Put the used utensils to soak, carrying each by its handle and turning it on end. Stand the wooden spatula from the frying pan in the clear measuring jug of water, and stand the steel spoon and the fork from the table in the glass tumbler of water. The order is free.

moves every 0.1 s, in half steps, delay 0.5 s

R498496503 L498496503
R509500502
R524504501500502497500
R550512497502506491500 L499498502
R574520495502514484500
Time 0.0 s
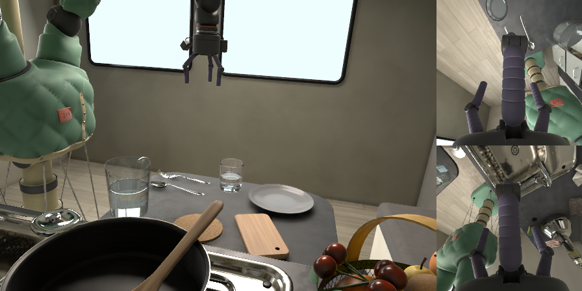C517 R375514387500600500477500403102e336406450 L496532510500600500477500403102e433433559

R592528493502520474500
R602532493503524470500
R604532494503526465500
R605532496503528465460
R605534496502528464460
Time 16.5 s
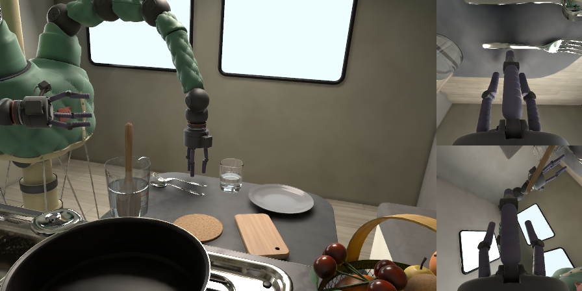C517 R419550467596500528498600508072e350465430 L490607515500600500403500474046e449478553

L482506467500494500500
L485512474
L491514486
L495512496
L497506500
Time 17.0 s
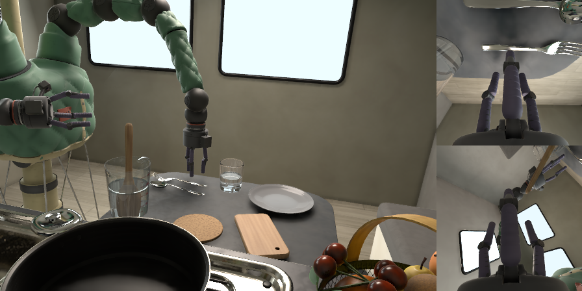C517 R419550467596500528498600508072e350465430 L489607514500600500404500474046e449478552

L499502502
hold
hold
hold
L499498502
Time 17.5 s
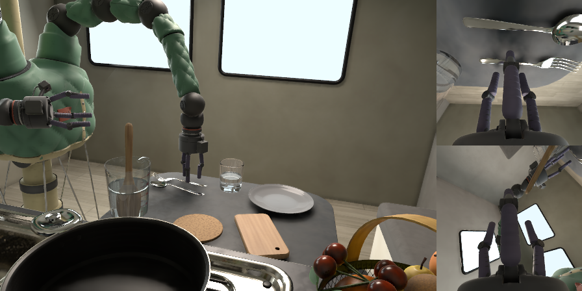C517 R419550467596500528498600508072e350465430 L487610508500600500404500471046e448481548

L500500503
L500504503
L502504504
L500506503
L502506501
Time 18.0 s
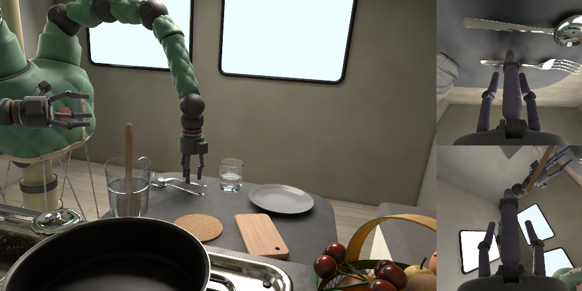C517 R419550467596500528498600508072e350465430 L487611508500600500404500471046e448482548

L499510502
L499510502
L498510503
L499510502
L499512502
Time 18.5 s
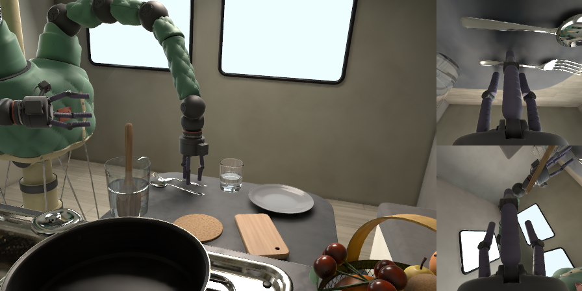C517 R419550467596500528498600508072e350465430 L487612509500600500404500471046e448483548

L499496502
hold
hold
hold
hold
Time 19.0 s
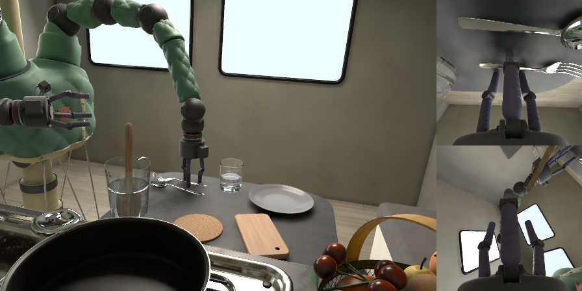C517 R419550467596500528498600508072e350465430 L487614509500600500404500471046e448485548

hold
L499498502500500500460
L499498502500500500460
L499498502500500500460
hold
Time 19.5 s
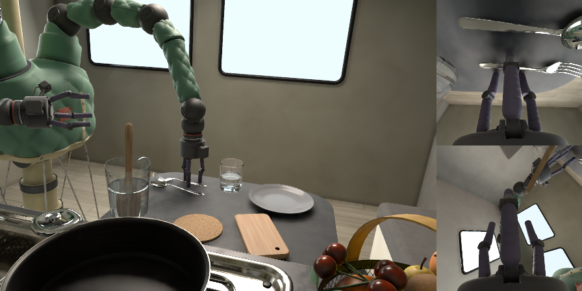C517 R419550467596500528498600508072e350465430 L487614508500600500404500471046e448485548

hold
L496498502500500500460
L498498503500500500471
hold
L499492502
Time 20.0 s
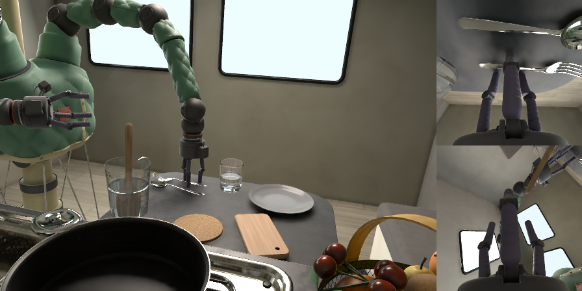C517 R419550467596500528498600508072e350465430 L487614508500600500404500471046e448485548

L499482502
L499468502
L499454502
L499446502
L499450502
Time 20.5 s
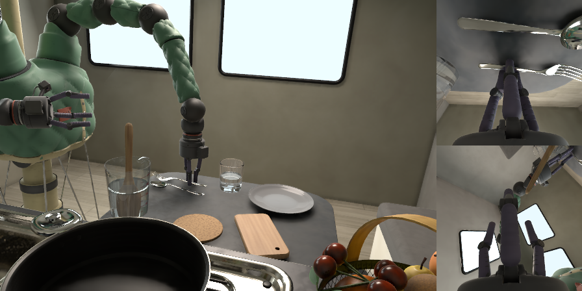C517 R419550467596500528498600508072e350465430 L487614508500600500404500471015e448485548

L498464503
L498480503
hold
hold
L507480500498498496500
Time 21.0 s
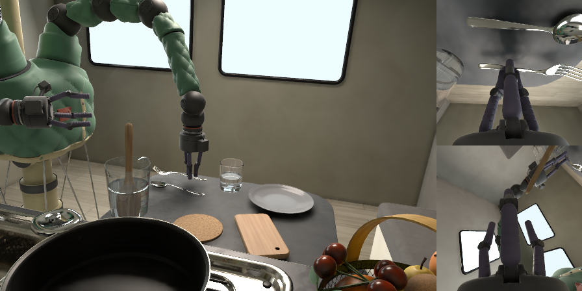C517 R419550467596500528498600508072e350465430 L487608508500600500404500471015e448479548

L514464501499498492500
L527442497497496480500
L534432498496494472500
L545422496494492464500
L551420498496490462500
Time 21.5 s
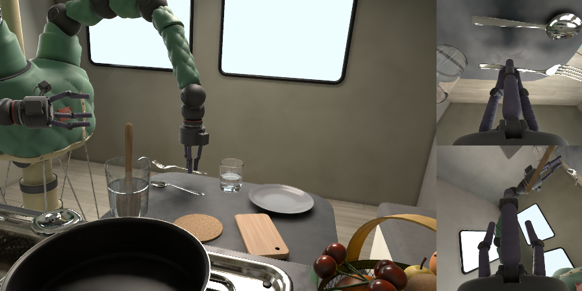C517 R419550467596500528498600508072e350465430 L487603509500600500404500471015e448475549

L555422496495490459500
L556426494494490458500
L559432494494490458500
L561434495494490458500
L561438495495490456500
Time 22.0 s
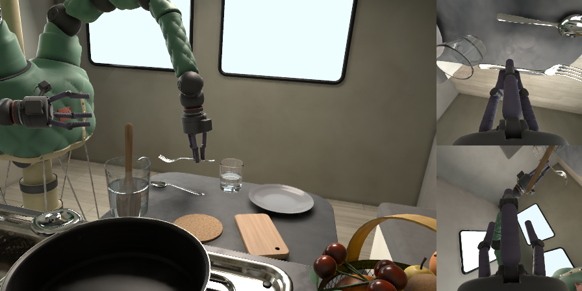C517 R419550467596500528498600508072e350465430 L494592508516599498407515468015e445465551

L561444495495490456500
L560450497495490456500
L560454497495490456500
L557458497495490456500
L552462496495490459500
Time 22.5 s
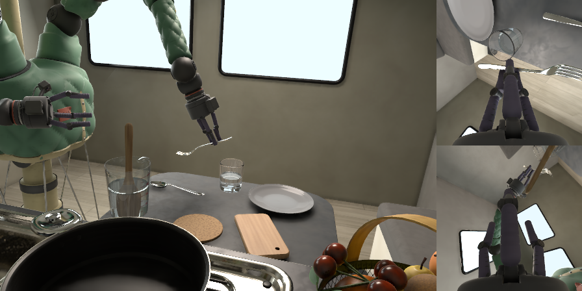C517 R419550467596500528498600508072e350465430 L507576506547588497419542459015e439457552

L550468497495492459500
L544472498496492462500
L533482499495494469500
L523486499497496480500
L513492502498498489500
